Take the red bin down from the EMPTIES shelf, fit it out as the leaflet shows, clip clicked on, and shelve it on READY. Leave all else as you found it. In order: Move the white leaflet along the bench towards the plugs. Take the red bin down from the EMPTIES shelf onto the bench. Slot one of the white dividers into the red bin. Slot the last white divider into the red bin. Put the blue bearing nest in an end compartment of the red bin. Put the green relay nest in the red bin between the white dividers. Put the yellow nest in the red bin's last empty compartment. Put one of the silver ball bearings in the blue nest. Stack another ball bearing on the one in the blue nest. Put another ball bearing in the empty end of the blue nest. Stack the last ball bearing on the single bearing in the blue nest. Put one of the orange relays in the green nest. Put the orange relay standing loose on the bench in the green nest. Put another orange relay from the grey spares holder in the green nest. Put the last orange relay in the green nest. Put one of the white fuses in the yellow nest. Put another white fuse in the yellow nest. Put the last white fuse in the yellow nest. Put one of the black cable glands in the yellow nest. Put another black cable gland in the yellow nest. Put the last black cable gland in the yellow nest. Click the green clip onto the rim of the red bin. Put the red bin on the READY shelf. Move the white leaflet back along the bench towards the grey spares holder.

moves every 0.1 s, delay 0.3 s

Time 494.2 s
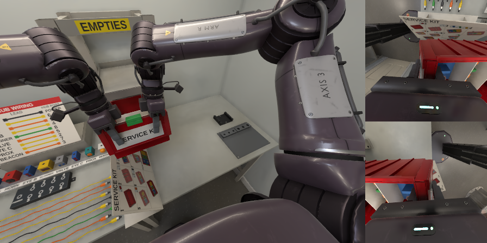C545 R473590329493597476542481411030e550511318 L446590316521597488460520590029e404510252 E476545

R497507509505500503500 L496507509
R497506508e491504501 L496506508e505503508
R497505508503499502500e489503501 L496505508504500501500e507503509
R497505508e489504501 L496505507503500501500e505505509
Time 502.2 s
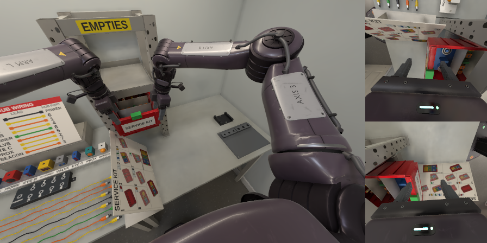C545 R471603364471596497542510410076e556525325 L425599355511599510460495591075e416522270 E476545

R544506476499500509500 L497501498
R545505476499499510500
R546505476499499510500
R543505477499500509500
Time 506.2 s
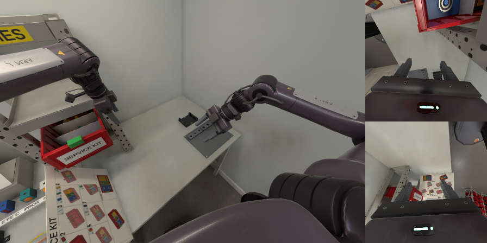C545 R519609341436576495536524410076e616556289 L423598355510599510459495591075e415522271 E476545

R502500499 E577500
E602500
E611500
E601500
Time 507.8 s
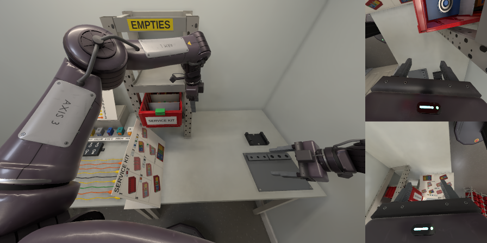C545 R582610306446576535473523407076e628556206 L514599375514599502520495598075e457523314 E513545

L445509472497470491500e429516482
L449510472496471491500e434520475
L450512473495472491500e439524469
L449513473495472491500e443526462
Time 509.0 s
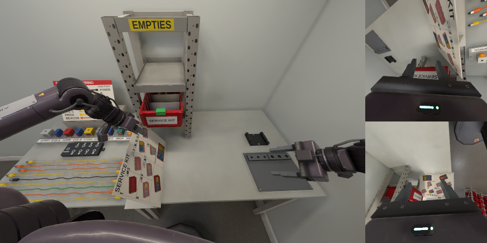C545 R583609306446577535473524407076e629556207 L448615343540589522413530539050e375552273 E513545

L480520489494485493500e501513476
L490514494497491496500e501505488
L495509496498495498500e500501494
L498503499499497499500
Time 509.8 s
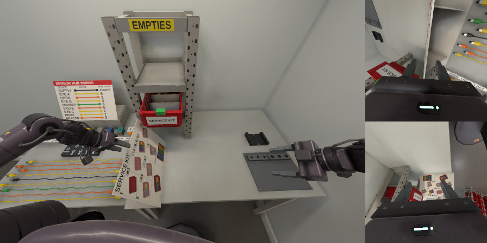C545 R583610307446577535473523407076e629556207 L429630334547584527413550497050e371565245 E513545

hold
L501500499
L502500500
L502499500
hold
L500499499
hold
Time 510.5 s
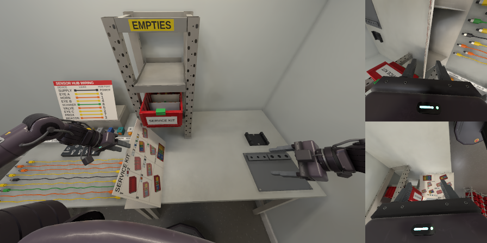C545 R583610307446577535473523407076e629556207 L430630334547584527413550497050e371565245 E513545

L501501499500500499490
L505510502
L510519505
L512523505
L512523505
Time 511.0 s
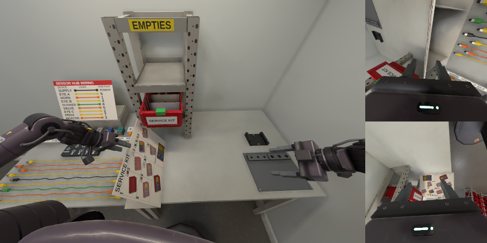C545 R583610307446577535473523407076e629556207 L430630334548584527414550497050e371565245 E513545

L511520505501500500500e500488520
L510516503e501489520
L507511501e501493515
L504506501e501497510
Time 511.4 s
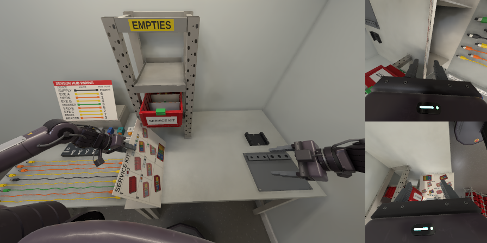C545 R583610307446577535473523407076e629556207 L435640337548584527414550497040e371562252 E513545

L501503500
hold
hold
L500499498500500500460
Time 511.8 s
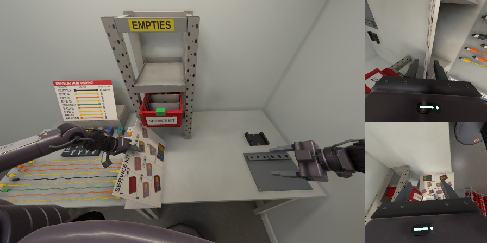C545 R583610307446577535473523407076e629556207 L438645338548583527414551497040e371558258 E513545

hold
hold
hold
hold
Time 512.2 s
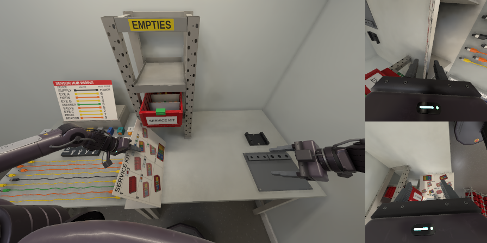C545 R583609307446577535473523407076e629556207 L438646338548583527414551497040e371558258 E513545

hold
hold
hold
hold
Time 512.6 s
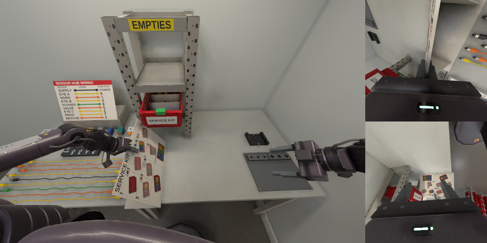C545 R583609307446577535473523407076e629556207 L438645338548583527414550497003e371558258 E513545

hold
L499487494
L499476487
L500480476
L500489465501501499500
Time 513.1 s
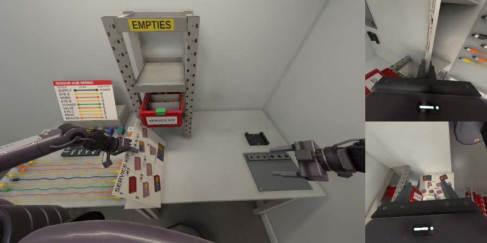C545 R583610307446577535473523407076e629556207 L438645338547584527413550497003e371558258 E513545

L503494461500503499500e501506465
L508495463500505499500e503507473
L517495469500507499500
L526495474500510500500
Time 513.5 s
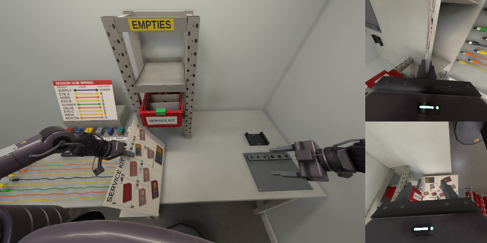C545 R583609306446577535473523407076e629556207 L438638326548583527414550498003e371560245 E513545

L532496482500513500500
L535496490500514499500
L537497495500513499500
L536497499500513499500
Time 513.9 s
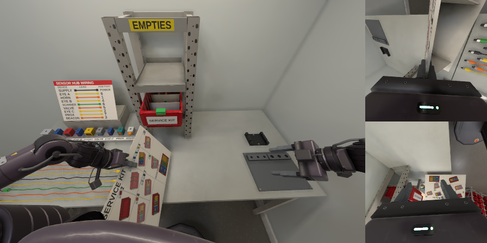C545 R583610307446577535473523407076e629556208 L447637314551584521414550510003e372561238 E513545

L536497502500513499500
L536497505500513500500
L535498507500513500500
L535498508500512499500
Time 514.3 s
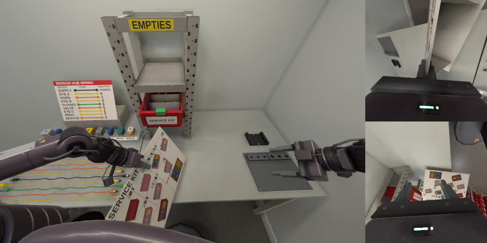C545 R583610307446577535473523407076e629556207 L463636313554583510418550527003e371558255 E513545

L535498509501512499500e525487549
L534498510501512500500
L532498512500511500500
L533498511500512499500
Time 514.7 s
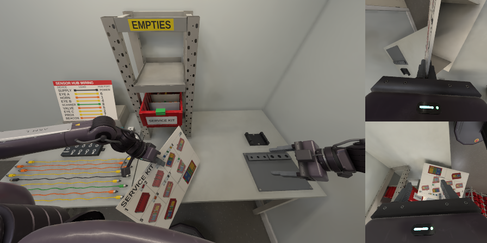C545 R583610306446577535473523407076e629556207 L479636316555583498425551543003e378554279 E513545

L532498512501512499500
L532499513501511499500
L532499513500511499500
L531499513500512500500e540495527
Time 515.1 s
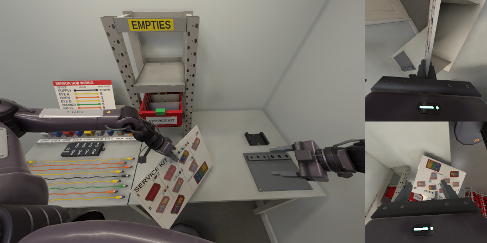C545 R583610306446577535473523407076e629556207 L494636322554583488434550556003e391549299 E513545

L531499514501511500500e543496523
L531499515501511499500e541496520
L530499514500512499500
L530500515501512500500
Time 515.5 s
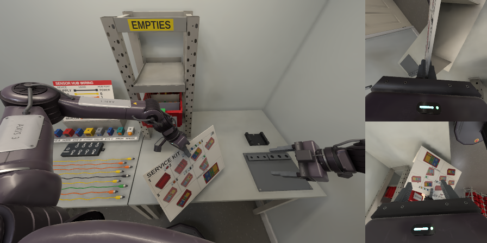C545 R583610306446577535473523407076e629556206 L509636328550584478446550567003e407548312 E513545

L530501515501512500500
L529501515500512499500
L529502515500512499500
L529503514501513500500
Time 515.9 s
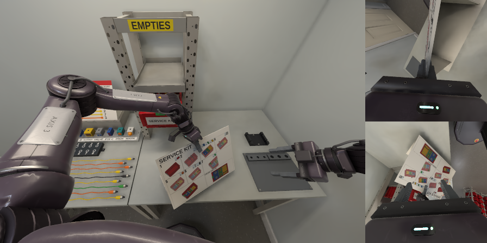C545 R582610306446577535473523407076e628556206 L523637335545584469460550577003e427547320 E513545

L528506512501515500500
L524510509501515499500
L514511504501509499500
L503511501
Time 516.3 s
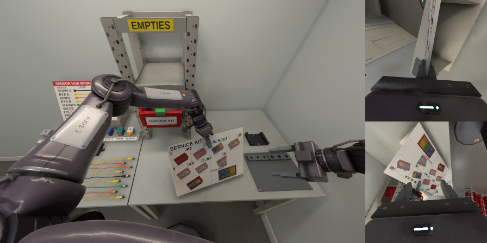C545 R582610306446577535473523407076e628556206 L536639341538583460477551583003e450548321 E513545

L497508500
L496504499
hold
hold
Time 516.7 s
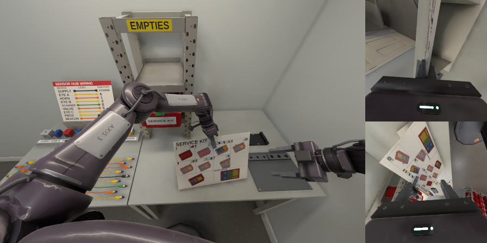C545 R582610306446576535473523407076e627556206 L542644344533584457487550586003e466552319 E513545

L499499498
hold
hold
hold
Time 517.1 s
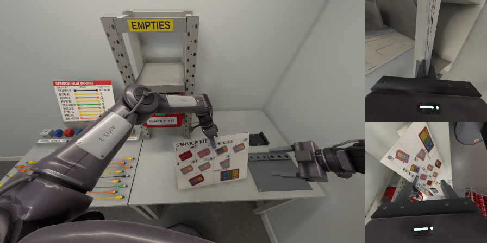C545 R582610306446577535473523407076e628556206 L542645344534584457486550586003e467553319 E513545

L496498498
L495498498
hold
hold
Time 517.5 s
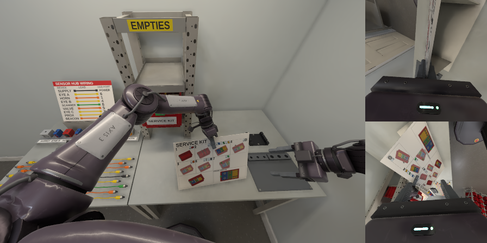C545 R582610306446577535473523407076e628556206 L542645344534584457486550586003e467553319 E513545

L499498498499500500540
L498498498500500500540
L498499498500500500540
L498498499500500499540
